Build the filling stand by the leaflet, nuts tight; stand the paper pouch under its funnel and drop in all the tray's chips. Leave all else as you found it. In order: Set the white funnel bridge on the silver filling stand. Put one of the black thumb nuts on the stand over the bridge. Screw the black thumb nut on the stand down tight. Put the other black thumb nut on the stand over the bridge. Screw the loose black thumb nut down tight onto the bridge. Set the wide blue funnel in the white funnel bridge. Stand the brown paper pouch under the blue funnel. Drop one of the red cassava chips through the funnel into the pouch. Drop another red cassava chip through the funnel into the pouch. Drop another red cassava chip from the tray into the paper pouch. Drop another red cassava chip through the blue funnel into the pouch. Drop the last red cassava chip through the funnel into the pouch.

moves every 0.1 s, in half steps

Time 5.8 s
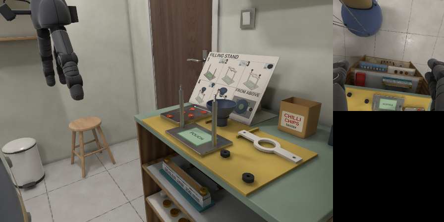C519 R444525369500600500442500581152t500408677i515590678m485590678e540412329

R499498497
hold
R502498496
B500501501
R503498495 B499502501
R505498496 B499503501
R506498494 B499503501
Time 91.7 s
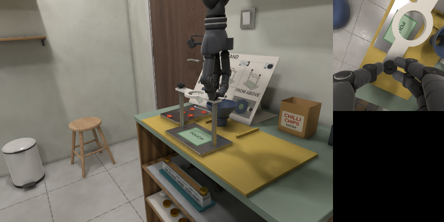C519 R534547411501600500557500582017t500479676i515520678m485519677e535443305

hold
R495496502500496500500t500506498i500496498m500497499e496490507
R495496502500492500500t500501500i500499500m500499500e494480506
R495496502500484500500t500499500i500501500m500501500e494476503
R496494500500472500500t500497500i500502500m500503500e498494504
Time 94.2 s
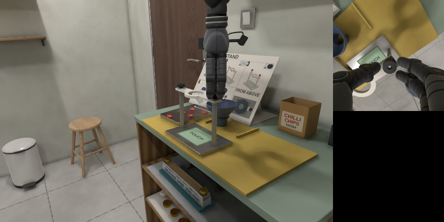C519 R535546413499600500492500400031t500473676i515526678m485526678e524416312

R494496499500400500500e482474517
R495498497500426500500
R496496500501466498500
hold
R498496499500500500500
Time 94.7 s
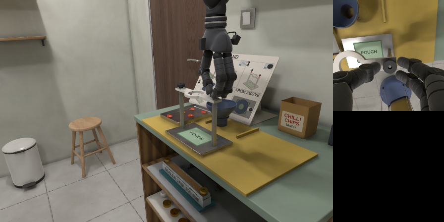C519 R534546412500600500535500406031t500473676i515526678m485526678e521411313

hold
Ri500499500
R496498500t500504500i500495500m500496500
R496500500500502500500e511522501
R498502499500504500500t500504500i500495500m500496500e512524499
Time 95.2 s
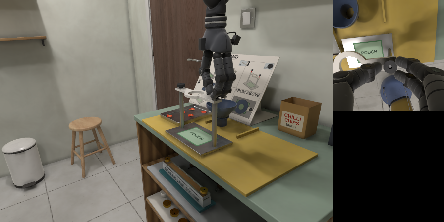C519 R534546412499600500534500406024t500476676i515523678m485523678e522412313

R499502497500508500500t500504500i500499500m500496500e508518502
R497496501500516500500t500504500m500496500
R497494501500530500500t500499500m500496500
R498496499500556500500t500501499i500497499m500499499
R498498499500582500500t500505498i500494498m500497498
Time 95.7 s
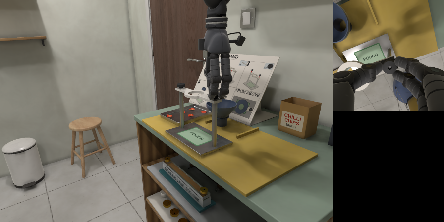C519 R535546412499600500501500400021t500477676i515521678m485520678e524416312

R498498499500594500500t500509497i500492498m500494498e515534497
R500498500500598500500t500509497i500493498
R498498499500600500500
R498498499500600500500t500508497i500493498e514532496
R498498499500600500500
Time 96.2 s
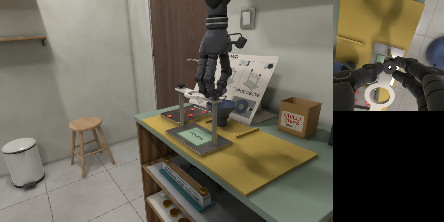C519 R535547412500600501420500440018t500479676i515520678m485519677e528423309

R497498496500600500500
R497498496500600500500e511530497
R496498498499600502500
R496496498499596502500e507524499
R495498497500596500500
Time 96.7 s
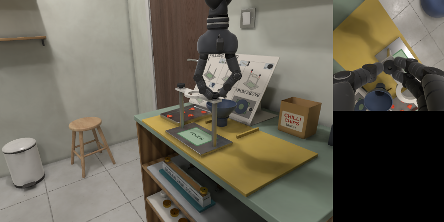C519 R535547412500600500404500528018t500479676i515520678m485519678e531430307

R495496497500596500500
R495496497500596500500e508526498
R495498497500594500500
R494496499500596500500e505522503
R494496499500596500500
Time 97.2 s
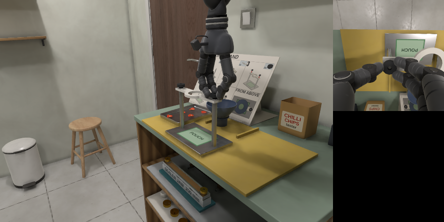C519 R535547411501600500463500593018t500479676i515520678m485519678e533436305

R494498499500596500500
R493498501499594502500e504522505
R493496501499594502500
R493496501500596500500e504520500
R493498501500578500500
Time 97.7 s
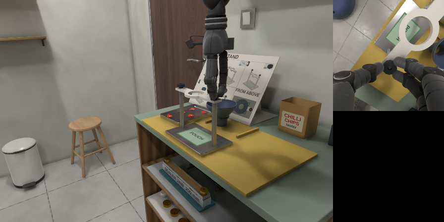C519 R534547411500600500548500588018t500479676i515520678m485519678e534441305

R496496500500540500500
R496496500
hold
Rt500507498
R496496498500500500500m500494498
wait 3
R496496500500496500500t500505499i500496499m500496499e499498502
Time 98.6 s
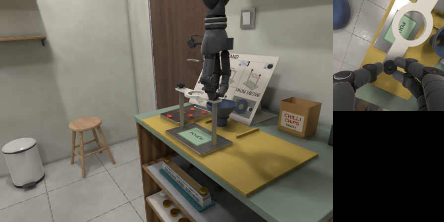C519 R534547411500600500557500582018t500479676i515520678m485519678e535442305

R495496502500492500500t500501500i500499500m500499500e496488503
R496496500500484500500t500499500i500501500m500501500e494482506
R496494500500472500500t500498500i500502500m500503500
R497494501500444500500t500496500i500503500m500504500
R498494499501416498500t500496500i500504500m500504500
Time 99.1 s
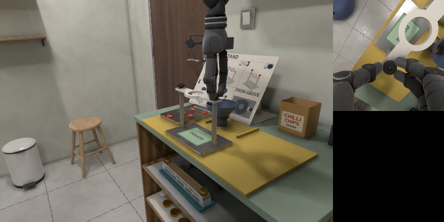C519 R534546411500600500536500593023t500477676i515522678m485522678e534438306

R500494500501404498500
R500494500500402500500i500503500m500502500e495486504
R500496500500402500500t500499500m500502500
R498496499498402499500t500499500
R498496499499404497500t500498500e494484508
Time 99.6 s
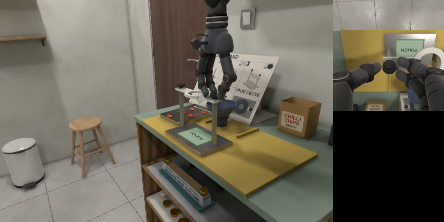C519 R535546411500600500447500585030t500473676i515526678m485526678e532434306

R499496502501404498500
R497496501500402500500e492480507
R497496501500402500500
R497496501500402500500
R497498501501402498500e490478510
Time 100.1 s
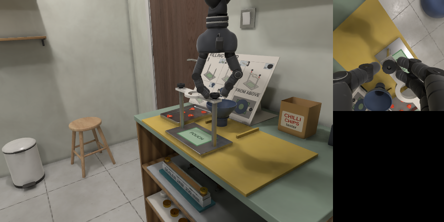C519 R535546412499600500400499509032t500472676i515526678m485526678e530428307

R496496503501404498500
R496496503501404498500
R497496501500404500500e488478514
R497496501500402500500
R496496503501402498500
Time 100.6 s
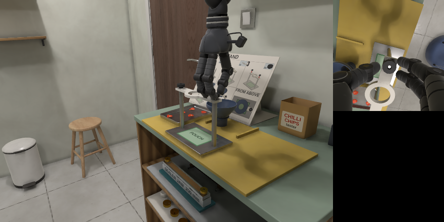C519 R535546412499600500432500426032t500472676i515526678m485526678e527420310

R496496500501400498500
R494496499501400498500e484474517
R494496499500400500500
R494496499498400499500
R496496500501426498500
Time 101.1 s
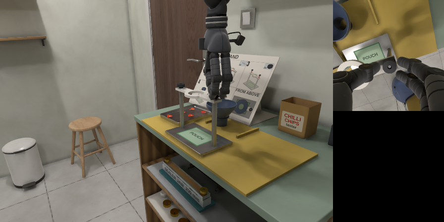C519 R534546412499600499520500402032t500472676i515526678m485526678e522412313

R496496500501466498500
R497498496500492500500
hold
Ri500498500m500499500
R497498501t500509500i500494500m500495500
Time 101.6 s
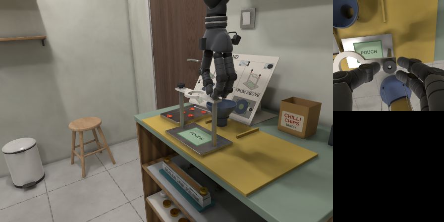C519 R534546412500600500535500406032t500472676i515526678m485526678e522411313

R497500501500502500500t500510500e507518504
R496502498500504500500t500505500i500494500m500495500e509520500
R497500496500508500500i500498500m500495500e506514501
R498498499500518500500t500501500m500499500e505514503
R497498501500530500500t500506498i500497499m500498499
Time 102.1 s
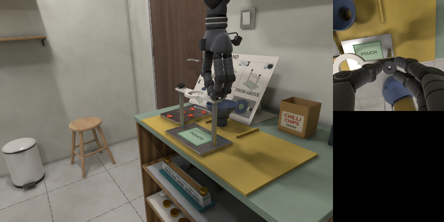C519 R534547412499600500528500404020t500478677i515520679m485520678e523413313

R497498501500554500500t500510497i500494498m500496498
R498498499500580500500t500511496i500493497m500493497
R498496499500596500500i500493497e517534493
R499496497500600500500t500510496i500492497m500494498
R499496497500600500500
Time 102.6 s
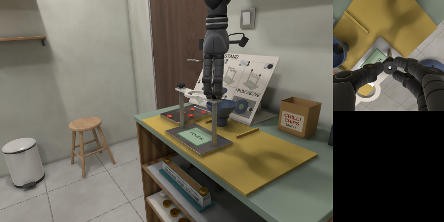C519 R535547412500600500456500410017t500480676i515520678m485519677e527420310

R499496497500600500500e514532496
R497496496500600500500i500493498
R496496498500600500500e510528498
R496496498499600502500
R496496498499600502500
